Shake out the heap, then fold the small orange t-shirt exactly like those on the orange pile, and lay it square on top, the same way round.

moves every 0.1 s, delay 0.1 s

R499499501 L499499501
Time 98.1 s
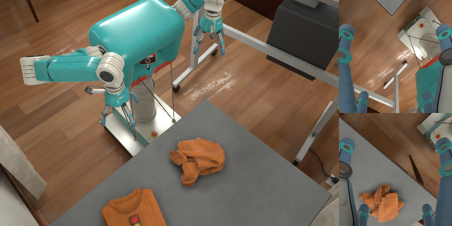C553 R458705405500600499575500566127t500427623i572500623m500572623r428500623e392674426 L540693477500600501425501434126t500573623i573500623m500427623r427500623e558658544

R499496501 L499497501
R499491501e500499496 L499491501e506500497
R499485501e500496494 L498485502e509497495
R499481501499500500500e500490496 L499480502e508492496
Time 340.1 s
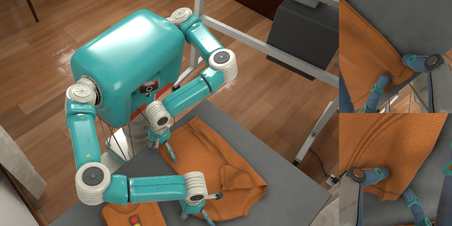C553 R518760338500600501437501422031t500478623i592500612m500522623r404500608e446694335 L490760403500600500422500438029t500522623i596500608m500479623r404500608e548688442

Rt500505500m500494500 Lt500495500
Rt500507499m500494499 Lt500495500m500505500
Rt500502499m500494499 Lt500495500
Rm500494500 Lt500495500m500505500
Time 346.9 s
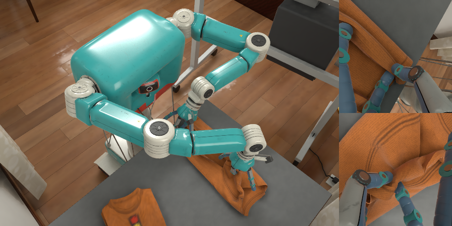C553 R560749368492599493423490437000t500486621i585500617m500499623r425500622e491692370 L508755417455582464436443449000t500501623i575500622m500488622r424500622e587701480

hold
hold
hold
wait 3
R496499501 L499498500
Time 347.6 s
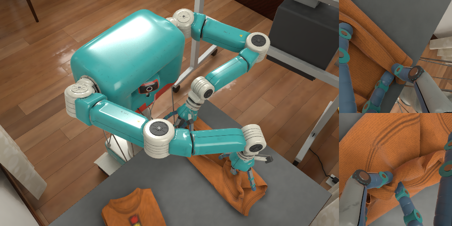C553 R560749368492599493423490437000t500486621i585500617m500499623r425500622e491692370 L508755417455582465436443449000t500501623i575500622m500488622r424500622e587701481

R493500502 L497498499
R493501503 L496499498
R494502503 L497499498
R495503503 L497499498
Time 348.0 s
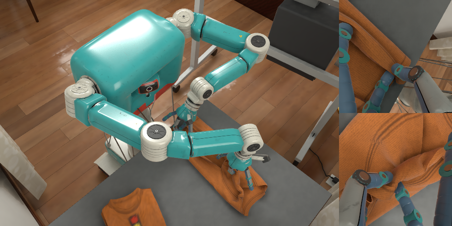C553 R558749369493599493423490437000t500486621i585500617m500499623r425500622e489691367 L507755416455582465436443449000t500501623i575500622m500488622r424500622e587701480

R495504503 L496499498e498499496
R496505503 L496499498e498498496
R497505503 L497499498e499499497
R498506503 L497499499e499500497
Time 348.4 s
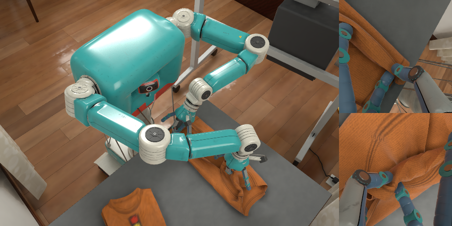C553 R556752370493599493423490437000t500486621i585500617m500499623r425500622e488692365 L505755415455582465435443449000t500501623i575500622m500488622r424500622e586701478

R499505502 L497499499
R499502501
R499500501
hold
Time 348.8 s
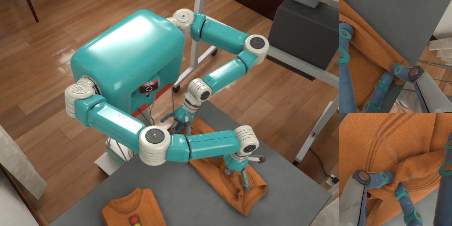C553 R556754370492599493423490437000t500486621i585500617m500499623r425500622e488693365 L505755415455582465435443449000t500501623i575500622m500488622r424500622e585701477

hold
Rm500480485 Lt500486490m500521487
R500499501t500508496i503500498m500489491r495500498 Lt500494494i506500497m500514492r495500497
Rt500499500i504500497m500507498r488500494 L500499501t500508499i514500492m500501498r488500493
R501500501t500493502i509500493m500520501r485500491 Lt500518501i516500490m500491501r485500491
Rt500491502m500522501 L500500501t500519501i514500491m500488502r486500491
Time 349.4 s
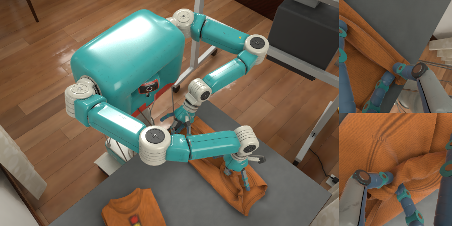C553 R556754370492599493423490437004t500486621i587500616m500503621r417500618e488694365 L505755415455582465435443449003t500506622i584500617m500490621r417500618e586701477

Rm500517502r490500493 Lt500513501i510500493r490500493
R500499501t500498501m500508501r493500494 L500499501t500504500m500495501r494500495
R501500501i503500497 L500499501
hold
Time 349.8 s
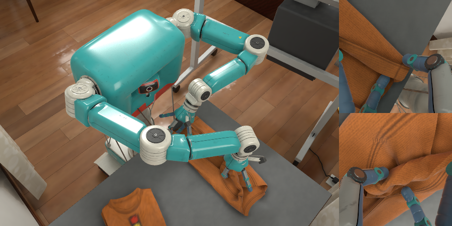C553 R557755370492599493423490437030t500478623i594500611m500521623r406500610e488694366 L505756415455582465435443449029t500522623i596500609m500479623r405500610e586701477

L500499501
R500499500
Ri502500498
hold
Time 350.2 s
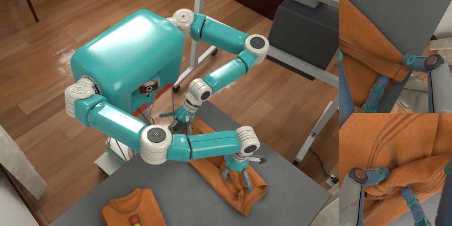C553 R557755370492599493423490437030t500479624i593500611m500521623r404500608e489694366 L505756415455582465435443449029t500521623i596500609m500479623r405500609e586701477

Ri502500498
L500499501
R503498502i502500498 L503499504
R506499504 L506499507
R509499506i502500498 L508498509
R510499506i502500498 L509498509
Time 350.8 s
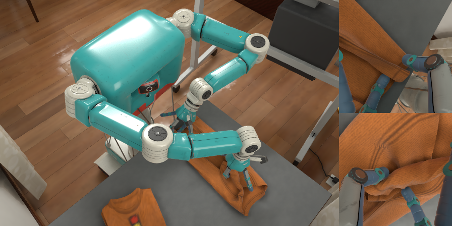C553 R558755371492599493423490437030t500479624i592500613m500521623r404500608e490695368 L507756417455582465436443449029t500521623i596500609m500479623r405500609e587701480

R511498506 L509498509
R511498506 L509498509501500499500
R511498507501500498500i504500497 L509496509502500498500
R512497508503500497500 L510493508503500497500
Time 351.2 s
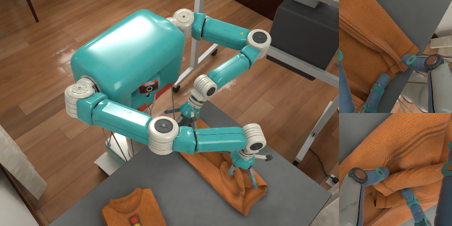C553 R563755373492599493423490437030t500479624i590500614m500521623r404500608e495696376 L511756420455582465435443449029t500521623i596500609m500479623r405500609e589700485

R512496507504500496500 L510490508503500496500
R511495507503500495500i503500497 L510488508503500496500
R507493504502500496500i503500497 L510488508503500496500
R503492502502500498500i503500497 L510487508503500496500
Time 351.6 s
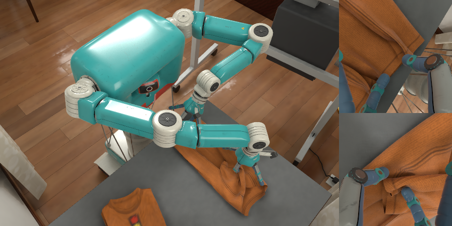C553 R569754376498600498423497437030t500479624i594500611m500522623r404500608e497696382 L516752424460586469433449447029t500521623i596500609m500479623r405500609e590695488

R500490502 L510488508504500495500
R498489502 L510488507504500495500e499480503
R497488501 L509488507504500495500e499481503
R496487501 L509489507504500494500e499486501
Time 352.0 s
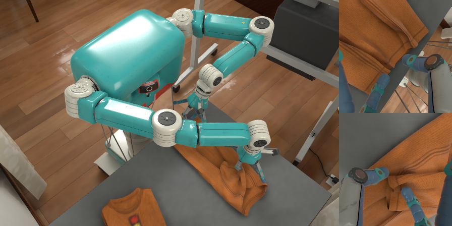C553 R569751377500600500423500437030t500479624i593500611m500522623r404500608e497695382 L521748427466590473429456444029t500521623i596500609m500479623r405500609e591688490

R495487501 L509490506504500494500
R494485501 L508489505504500495500
R493485502 L507489505504500496500
R492484501 L507489506504500496500
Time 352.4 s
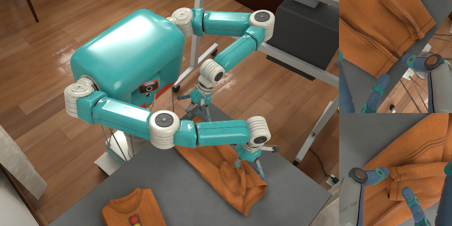C553 R568746377500600500422500437030t500479624i593500611m500522623r404500608e495691377 L525743429473594479426466442029t500521623i596500609m500479623r405500609e590682491

R491485500 L506490505503500496500
R492486500 L505491504503500496500
R494491501 L503494502
hold
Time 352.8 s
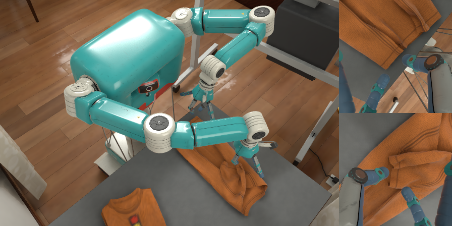C553 R564740377500600500423500437030t500479624i593500611m500522623r404500608e492687372 L528740431479596483424473440029t500521623i596500609m500479623r405500609e589678491

hold
hold
hold
R497500499502501497500
R493501497504502493500
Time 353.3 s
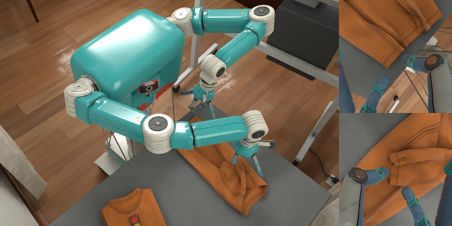C553 R564739378500600500422500437030t500479624i593500611m500522623r404500608e491687371 L528739431479596484424474440029t500521623i596500609m500479623r405500609e589678491

R491502496506502492500
R491502497506502492500
R492503498506503492500
R492505497507503492500
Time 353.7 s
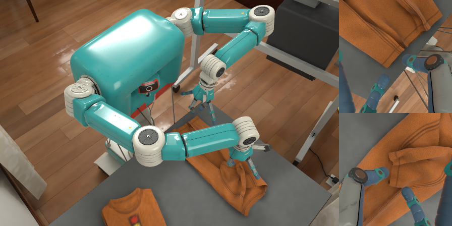C553 R561741376511599507421513439030t500479624i593500611m500522623r404500608e484688360 L528739431479596484424474440029t500521623i596500609m500479623r405500609e589678491

R493506497507502491500
R494507498507502491500
R495508498507503491500
R496510498507503491500
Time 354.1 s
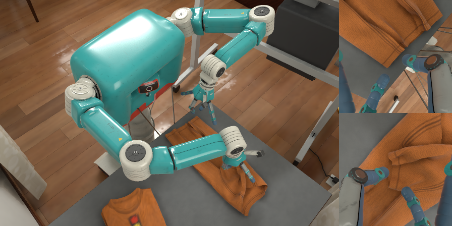C553 R559744375524596516422529445030t500479624i593500611m500522623r404500608e475692351 L528739431479596484424474440029t500521623i596500609m500479623r405500609e589678491

R497512499507503491500
R499513499506503491500
R500514499505503493500
R502514499504503494500
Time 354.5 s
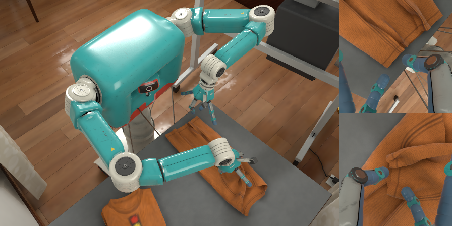C553 R558749375537590524425544452030t500479624i593500611m500522623r404500608e467699345 L528739431479596484424474440029t500521623i596500609m500479623r405500609e589678491

R507509500
R512502502
R518498504
R521498504
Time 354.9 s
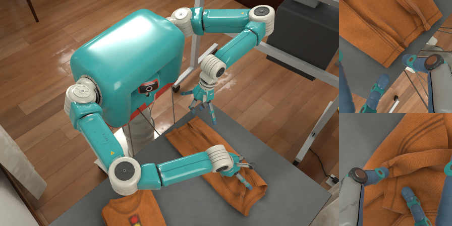C553 R561754375543587526426550455030t500479624i593500611m500522623r404500608e467703345 L528739431479596484424474440029t500521623i596500609m500479623r405500609e589678491

R522498503
R521499503
R520498503
R519497503
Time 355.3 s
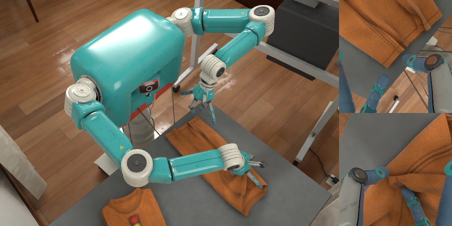C553 R571754376542587526426550455030t500479624i593500611m500522623r404500608e476704352 L528739432479596484424474440029t500521623i596500609m500479623r405500609e589678491

R513496503
R507493502
R503485501
R500479502
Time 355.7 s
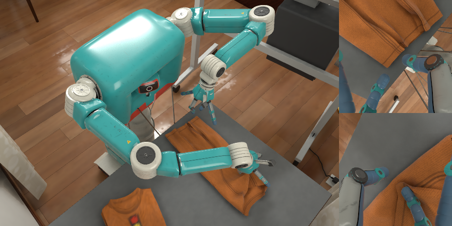C553 R577752377542587526426550455030t500479624i593500611m500522623r404500608e482703358 L528739431479596484424474440029t500521623i596500609m500479623r405500609e589678491

R499479501499500500500
R498483501499499501500
R496486501498498503500
R494488501498498503500
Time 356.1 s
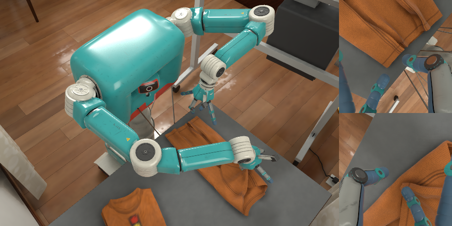C553 R577745377542587526426549454030t500479624i593500611m500522623r404500608e482699358 L528739431479596484424474440029t500521623i596500609m500479623r405500609e589678491

R491489501498498503500
R488490500498497503500
R486490500498497503500
R485491501498498503500
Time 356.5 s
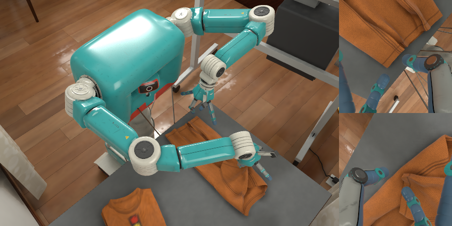C553 R573740377537590524425544450030t500479624i593500611m500522623r404500608e481695357 L528739432479596484424474440029t500521623i596500609m500479623r405500609e589678491

R484493501498498503500
R482494501498498503500
R481495500498498503500
R481495500498498503500
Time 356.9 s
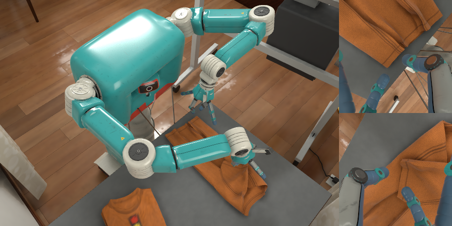C553 R567738377532592523425539447030t500479624i593500611m500522623r404500608e477693353 L528739432479596484424474440029t500521623i596500609m500479623r405500609e589678491

R481496501498498503500
R483498501
R489499500499499501500
hold
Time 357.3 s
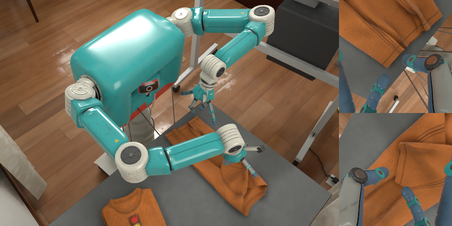C553 R559737377528594521425535444030t500479624i593500611m500522623r404500608e473691349 L528739432479596484424474440029t500521623i596500609m500479623r405500609e589678491

hold
R500498501
hold
hold
R489499502499500501500t500502499m500498499 L501500502501500499500t500496500m500505500
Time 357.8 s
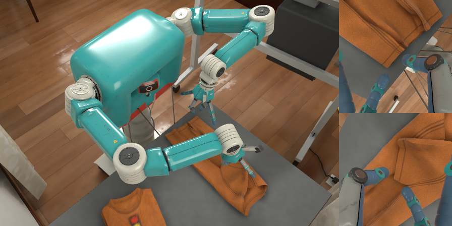C553 R558737377528594521425534443030t500479624i593500611m500522623r404500608e472691349 L528739431479596484424474440029t500521623i596500609m500479623r405500609e589678491

R478499503499500502500t500507497i502500498m500492497r501500501 L502502503
R473499503499500502500t500504500i503500497m500496500r499500500 L501502503501500499500t500499500m500503499
R472499504498500502500t500503499i503500498m500496499r500500501 L501502503501500498500t500494498i499500501m500510496r501500500
R471499505498499502500t500508497i501500499m500489495r503500503 L502503503t500498499i499500500m500504498r499500499
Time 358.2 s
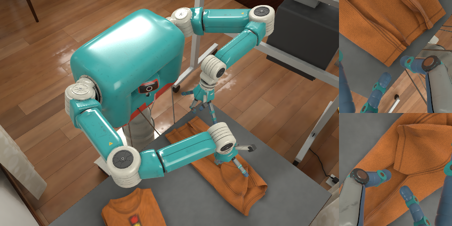C553 R550737378526595519424532443020t500484622i593500612m500517622r404500608e467690345 L529740432480597485424475440022t500518623i596500609m500483623r405500609e589678492

R471499506498499503500t500502499i503500497m500497499r501500501 L502503504501500499500t500493497i498500501m500511495r501500500
R470500508498500503500t500505498i499500500m500492497r502500501 L502504504501500499500t500502501i501500499m500496502r497500497
R469501509498500503500t500498501i502500499m500502501r499500499 L502504503501500498500t500498499i502500498m500503499r498500498
R469501511498499503500t500496502m500506503r498500498 L501504503501500498500t500503502m500493503
